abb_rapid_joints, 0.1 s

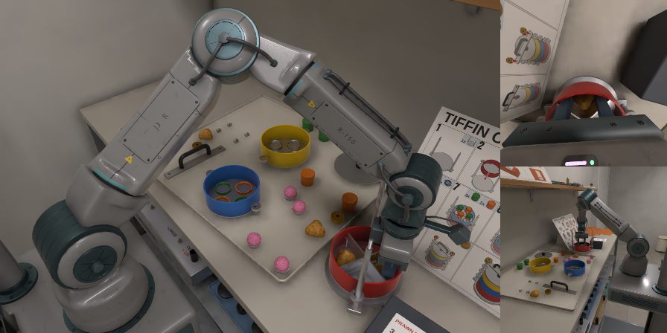R joints -3 49 -53 99 46 56 -7, 503 -286 40, 0 0 -100, -87 -49 0, 40. Torso joints 514. Base. Camera 55 -482 668, 45 62 -64, 79 -62 -5
MoveAbsJ [-3.2,49.0,-52.8,99.4,46.4,56.1,-7.1], vmax, fine, tool0;
g_MoveTo 39.9;
Set_torso [514.4];
Set_base [0.0,0.0,0.0];

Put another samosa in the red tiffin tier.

g_MoveTo 42.9;
